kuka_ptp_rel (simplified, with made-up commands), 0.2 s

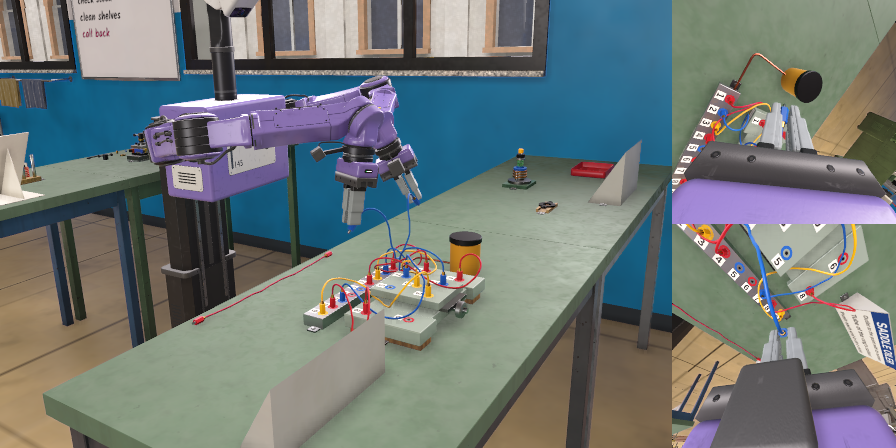R joints 102 35 84 77 -40 -126 25, 577 -218 232, -6 -14 -99, 87 -49 2, 12. L joints 106 22 76 92 -67 -109 39, 571 94 209, 36 28 -89, 82 35 44, 12. Torso joints 832. Base. Camera 1250 -1314 605, -52 80 -29, 84 54 -3

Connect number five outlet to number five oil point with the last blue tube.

R: PTP_REL {A1 -2.45, A2 0.56, A3 3.07, A4 -1.25, A5 -3.33, A6 5.43, A7 -3.99}
R: GRIP(0.1)
L: PTP_REL {A1 -1.21, A2 -4.10, A3 1.14, A4 -2.27, A5 -0.22, A6 2.77, A7 7.39}
L: GRIP(0.0)
